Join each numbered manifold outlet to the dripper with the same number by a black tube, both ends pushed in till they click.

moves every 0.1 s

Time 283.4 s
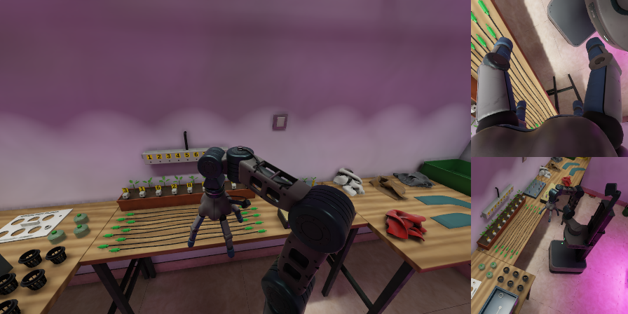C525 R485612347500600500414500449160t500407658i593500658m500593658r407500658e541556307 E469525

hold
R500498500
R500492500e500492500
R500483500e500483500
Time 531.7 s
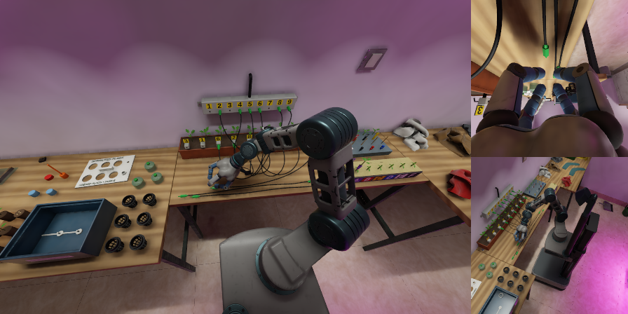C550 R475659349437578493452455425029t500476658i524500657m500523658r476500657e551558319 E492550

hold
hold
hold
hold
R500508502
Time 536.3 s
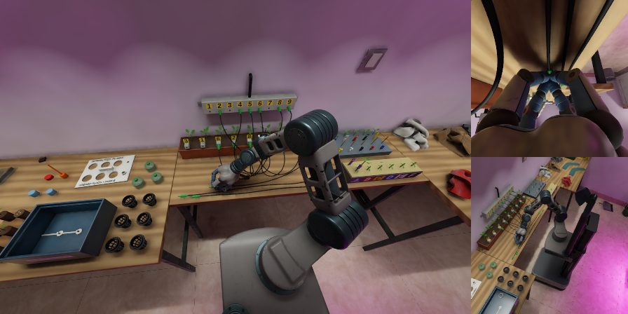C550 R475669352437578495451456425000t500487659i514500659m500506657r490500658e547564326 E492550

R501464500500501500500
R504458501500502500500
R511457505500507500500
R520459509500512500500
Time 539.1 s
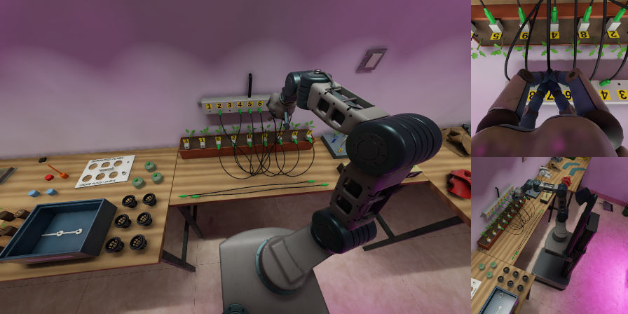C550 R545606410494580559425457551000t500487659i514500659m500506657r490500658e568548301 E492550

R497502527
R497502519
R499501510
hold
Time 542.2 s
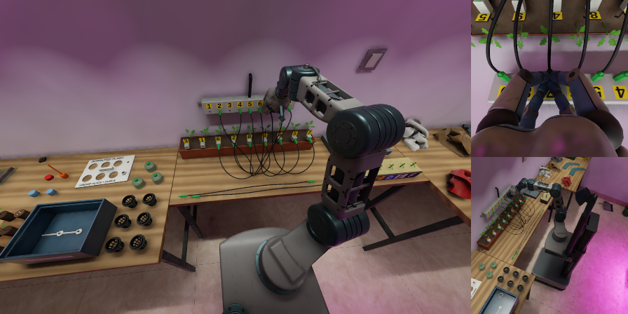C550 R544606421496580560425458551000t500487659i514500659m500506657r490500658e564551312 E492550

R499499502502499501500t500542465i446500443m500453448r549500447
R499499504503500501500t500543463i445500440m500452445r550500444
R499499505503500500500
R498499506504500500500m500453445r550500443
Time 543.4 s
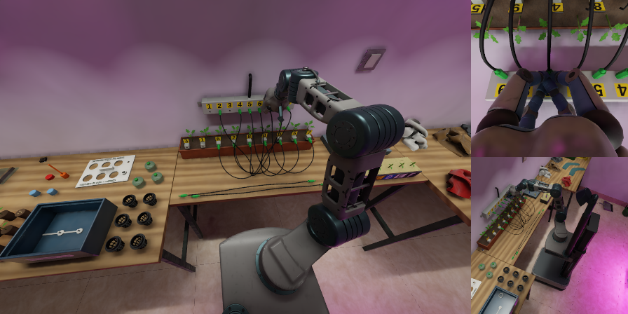C549 R544606424495577564425455548000t500486659i513500659m500496650r489500657e564551314 E492550

R500502503500500500500i445500440m500464457r551500443
R500501503501500500500
hold
hold
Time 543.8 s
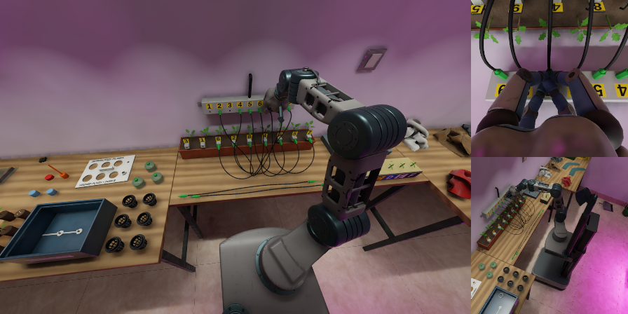C550 R544606423495577564425455548000t500486659i513500659m500495650r489500657e565551312 E492550

hold
hold
hold
hold
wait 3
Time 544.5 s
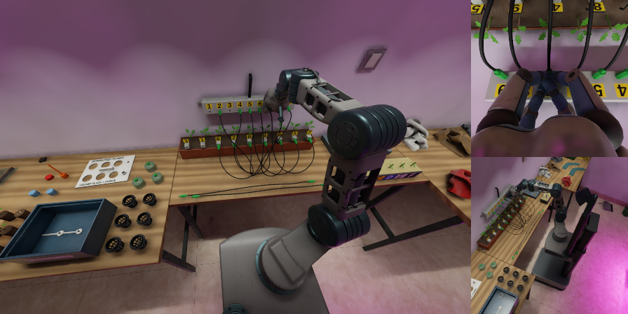C550 R544606423495577564425455548000t500486659i513500659m500494649r489500657e565551312 E492550

hold
hold
R501500502502500501500t500542465i447500444m500467462r550500447
R501500501t500528480i462500468m500484483r534500470
R501500500t500504494i493500491m500513503r505500493
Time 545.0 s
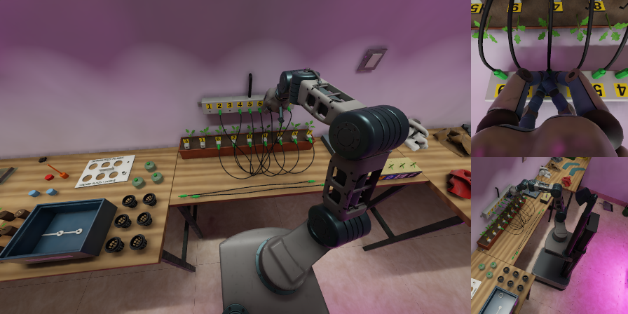C550 R544606423494576565425454547000t500486659i513500659m500494649r489500657e565551311 E492550

Rt500491499i510500499m500529509r488500500
R501499499t500490499i512500499r488500501
R501497497t500489500i512500500r488500502
R501492492t500494500i507500500r490500502
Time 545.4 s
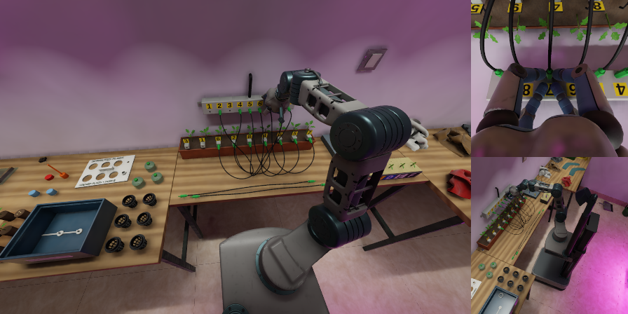C550 R544606422495575565425453547022t500476657i523500657m500518656r482500656e565550310 E492550

R502486485t500499500i501500500m500507502r491500502
R503488472t500502501r496500501
R504495462m500501500r500500501
R505502453r502500500
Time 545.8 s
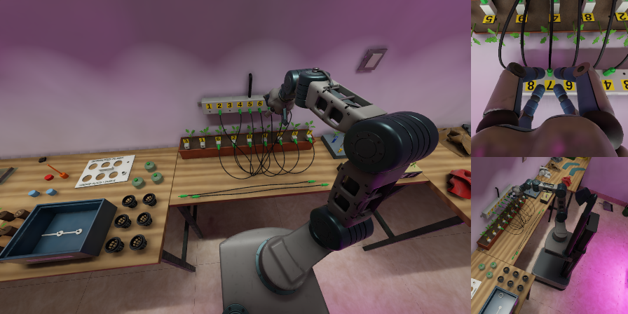C550 R545601411495575566425453547029t500476658i524500657m500524658r474500658e569548299 E492550

R504506448500499499500
R497509448499496499500
R488512451499493500500
R475515460499488500500
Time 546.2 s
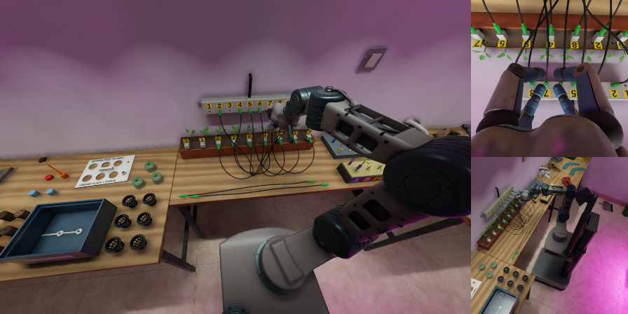C550 R544605390492575566423453543028t500476658i524500657m500524657r476500658e576546281 E492550

R463517469499483500500
R457517476499481500500
R456517479499480500500
R455516480499480500500
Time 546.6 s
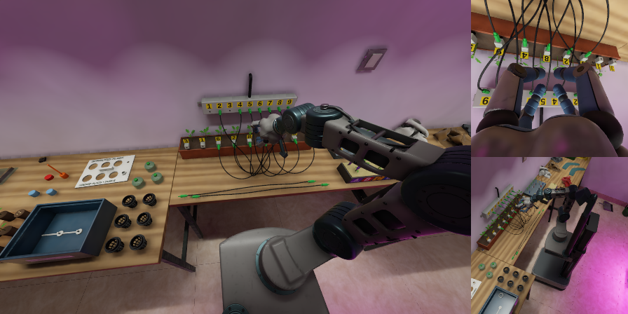C550 R526612378475575561414454521028t500476658i524500657m500524657r476500658e578547278 E492550

R455517481499480500500
R455517481499481500500
R456516480500481500500
R456517480500480499500
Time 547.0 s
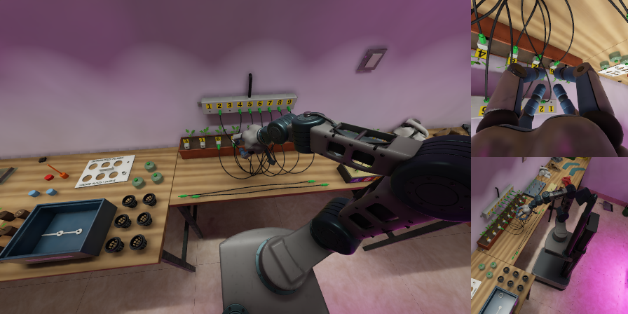C550 R506619369460576551411455497028t500476658i524500657m500524657r476500658e576546283 E492550

R456517481499480499500
R456517481499481500500
R456516481500481500500
R456516481500480500500
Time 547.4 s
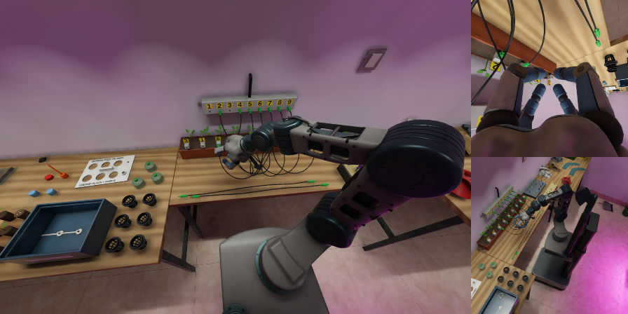C550 R487627361448576538415456471028t500476658i524500657m500524657r476500658e569546292 E492550

R455516482500480500500e474504521
R455516481500481500500
R456516479500481500500
R455517482499481500500
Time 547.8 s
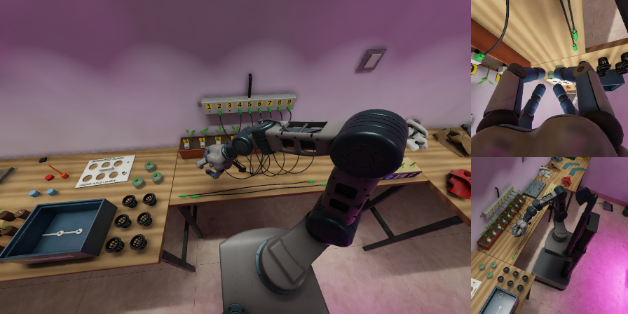C550 R467634352440577521426457448028t500476658i524500657m500524657r476500658e557548302 E492550

R455517483499481500500
R455516481500480500500
R456517481500481500500
R459521483500482500500
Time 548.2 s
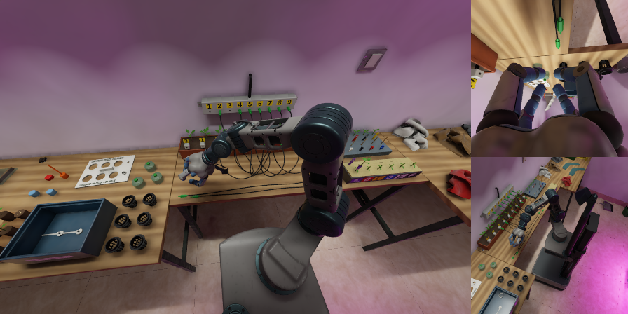C550 R448641344437578503444457430028t500476658i524500657m500524657r476500658e542553313 E492550

R464525485500485500500
R477531491500490500500
R490534496
R498530500500499501500
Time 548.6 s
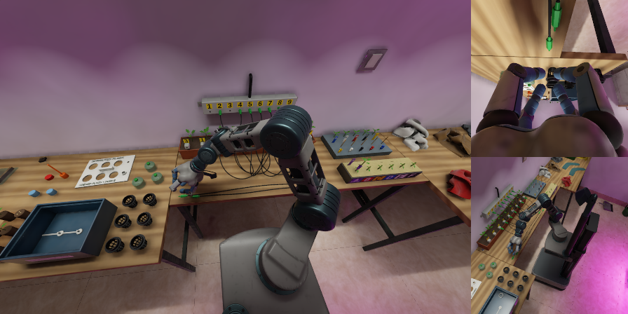C550 R437654339438578492455457422028t500476658i524500657m500524657r476500658e528559321 E492550

R500522500
R500511500
R501503500
R501500500
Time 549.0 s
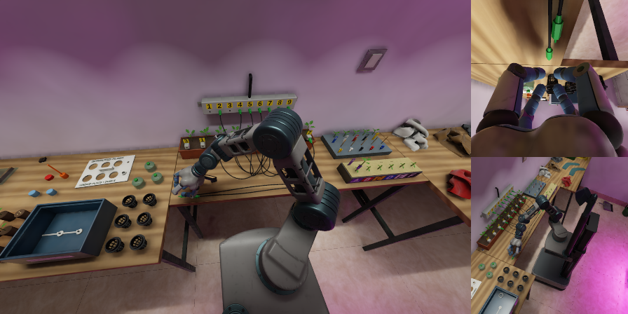C550 R437660339437578492456457421028t500476658i524500657m500524657r476500658e526562323 E492550

hold
hold
R500511501500501500500
R500522501499502500500
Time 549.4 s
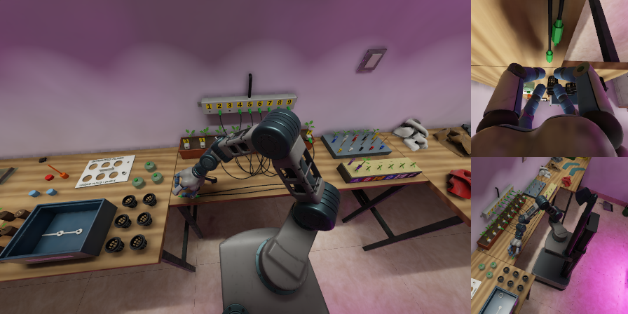C550 R437663339437578493455456422028t500476658i524500657m500524657r476500658e525562323 E492550

R500525501498502499500e492513505
R500521501
R500515500500501500500
R500510500
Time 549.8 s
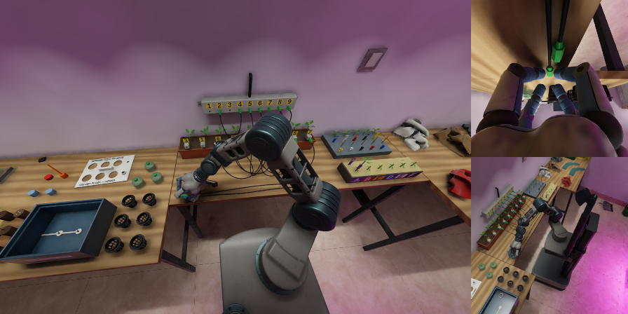C550 R437671340438578493453456423028t500476658i524500657m500524657r476500658e521567325 E492550

R501505500
hold
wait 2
Rt500505500i496500501m500495500r506500500
R500500500
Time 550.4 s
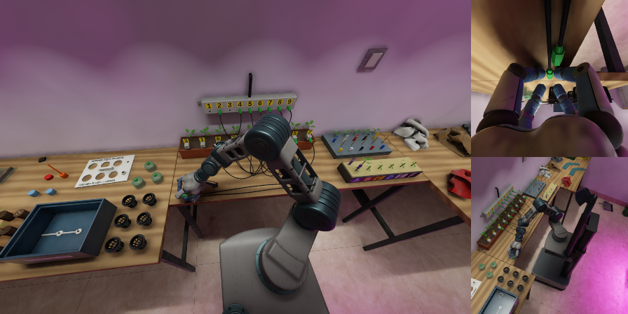C550 R437672340438578493453456423027t500477658i524500657m500523657r477500658e521568326 E492550

Rt500506500i496500500m500495500r506500500
Rt500506500i494500500m500495500r506500500
Rt500506500i494500500m500495500r506500500
Rt500506500m500495500r506500500
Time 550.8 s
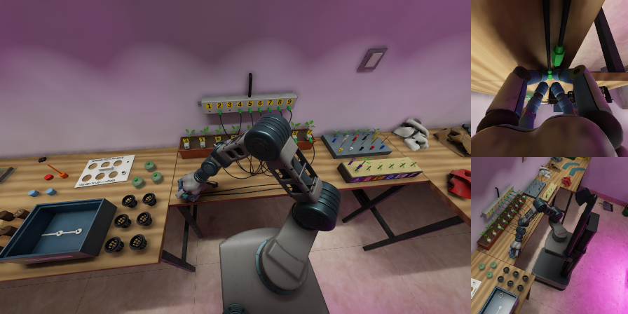C550 R437672340438578493453456423014t500484658i519500658m500517658r484500658e521568326 E492550

Rt500507499i493500499m500495500r506500499
Rt500507499i492500499m500495500r506500500
Rt500508499i491500499m500495500r506500500
Ri490500498m500494500r506500500
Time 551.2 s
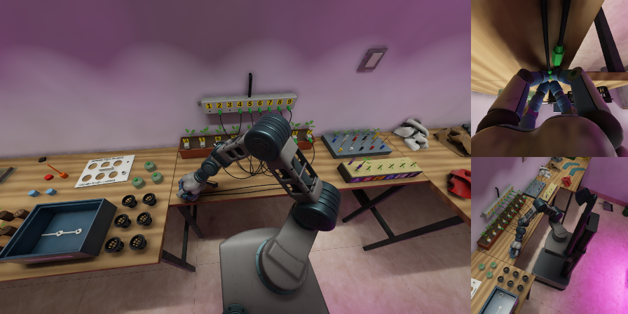C550 R437671340438578493453456423006t500487660i518500660m500512658r489500659e521567326 E492550

Rt500507498i488500497m500494499
Rt500514493i480500490m500486493r515500492
Rt500530480i457500469m500464472r538500471
Rt500542465i443500444m500450448r552500446
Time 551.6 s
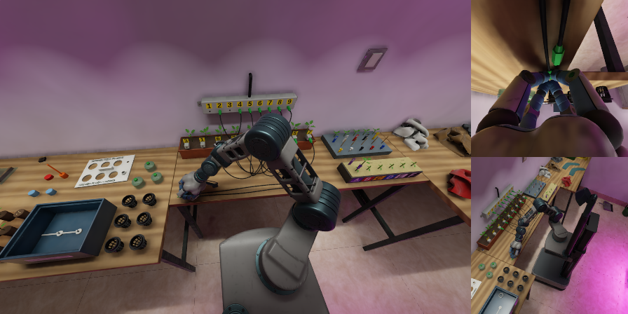C550 R437671340438578493453456423002t500488660i516500660m500509658r491500659e521567326 E492550

Rt500546460i441500436m500448441r554500438
R500501500t500545460i443500437
Rt500542466i446500446m500453452r550500448
Rt500538472i450500456m500458461r545500458
Rt500536473i452500459m500460464r544500460
Rt500539469i448500452m500456457r548500453
Rt500542465i445500445m500452450r551500446
Rt500545460i443500437m500450443r553500438
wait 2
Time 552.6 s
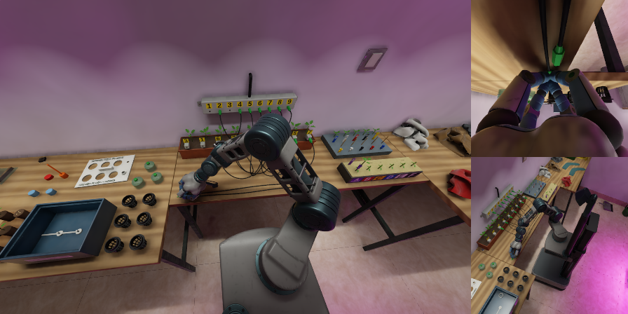C550 R437671340438578493453456423000t500488660i514500660m500507657r492500658e521567326 E492550

R500490500r553500439
R500477500
R500464501500502500500t500542466i446500447m500453452r550500448
R501459503500504500500t500538472i450500456m500458461r546500457
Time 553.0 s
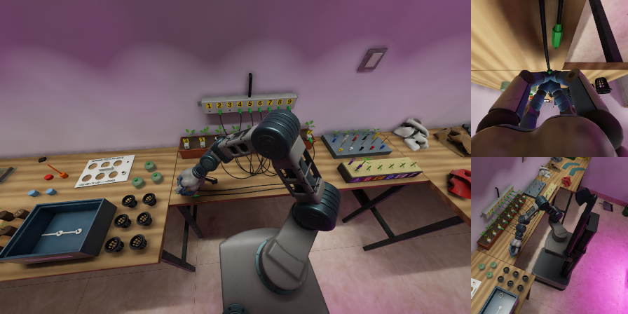C550 R437660340438578494452456424000t500488660i514500660m500508657r492500658e525563323 E492550

R504467506500510500500t500533477i456500465m500463469r540500466
R507479509500515500500t500529482i461500473m500469477r535500474
R508488512500518499500t500527483i464500475m500471479r532500476
R508492512500519499500
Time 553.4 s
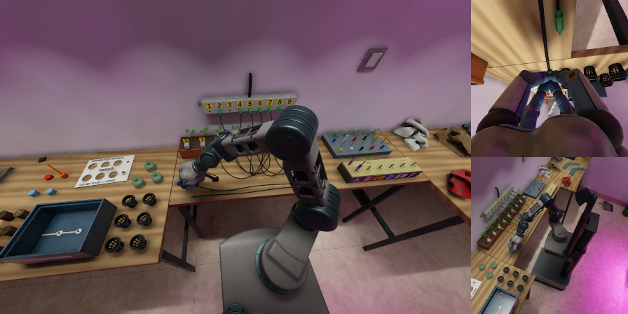C550 R440652345438578508436456437001t500488660i514500660m500508657r491500659e531557317 E492550

R508493511500519500500t500531479i459500469m500466473r538500470
R508494511500519500500t500533478i456500466m500463470r540500467
R508494512500519499500t500535476i454500463m500461467r542500464
R508495512500519499500t500538471i450500455m500457460r546500456
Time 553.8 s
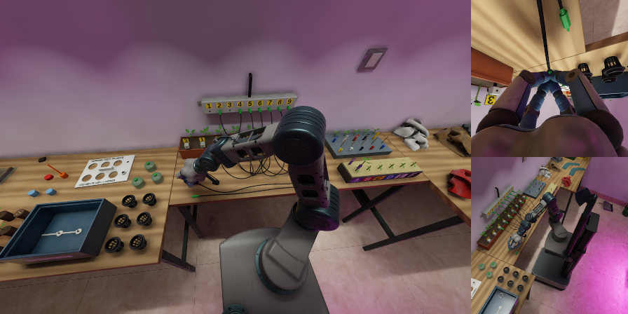C550 R444649350443578525421456458000t500488660i514500660m500508657r492500659e534554312 E492550

R508494512500519499500t500541467i446500448m500454453r550500449
R508494512500519499500t500537472i451500457m500458462r545500458
R507494512500519500500t500533477i456500466m500464470r540500467
R507495512500519500500t500529481i461500472m500469476r535500473
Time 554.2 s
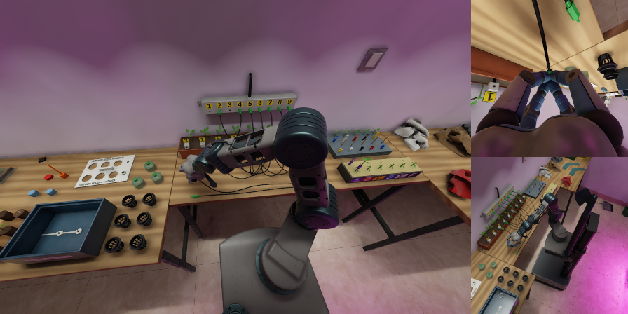C550 R448647356452579539412456482000t500488660i514500660m500508657r492500659e533553309 E492550

R507495512500519499500t500533477i456500466m500464470r540500467
R507496512500519499500t500536473i452500459m500459464r544500460e491504495
R508496512500519499500t500540469i448500452m500455457r548500453e490505496
R508496512500519500500t500543465i445500445m500452450r551500446e489505498
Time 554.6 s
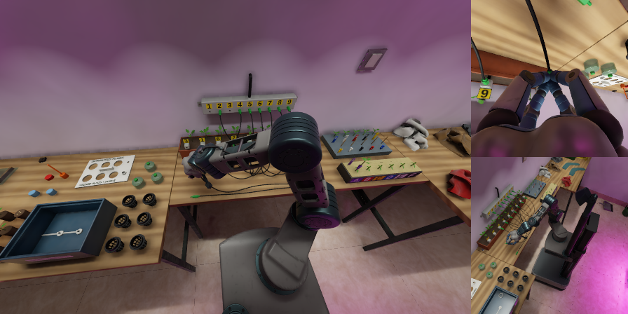C550 R451645361466579550410457507000t500488660i514500660m500507657r492500659e530555308 E492550

R507497512500519500500t500545460i443500437m500450443r553500438
R507497513500519499500
R507496513500519499500
R507497512500519499500
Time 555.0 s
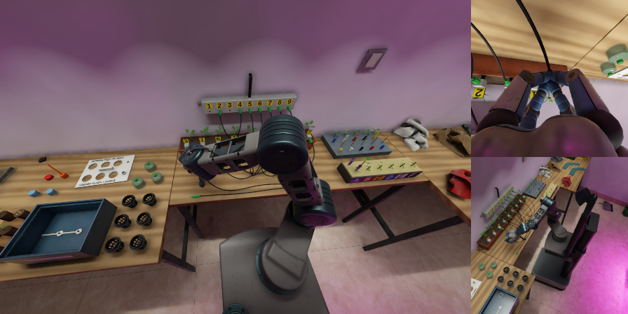C550 R455644367481580557416457532000t500489660i514500660m500507657r492500659e524557308 E492550

R507497512501519500500
R507497514500518500500
R506501522500516499500
R503506530500513499500
